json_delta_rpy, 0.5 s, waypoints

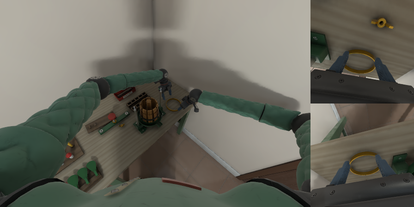R 722 -218 63, 25 24 -94, -68 73 0, 68. L 841 -106 52, -25 -24 -94, 69 -73 0, 69. Base. Head 0 52. Camera 142 -4 861, 61 0 -79, 0 -100 0

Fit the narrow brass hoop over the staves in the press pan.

{"right": {"position": {"x": 0.2, "y": 0.1, "z": -10.4}, "rotation": {"roll": 0.1, "pitch": 0.0, "yaw": 0.2}}, "left": {"position": {"x": 0.0, "y": 0.3, "z": 0.1}}, "base": {"forward": 0.0, "left": 0.1, "turn_left": 0.0}, "head": {"pan": 0.0, "tilt": -0.1}}
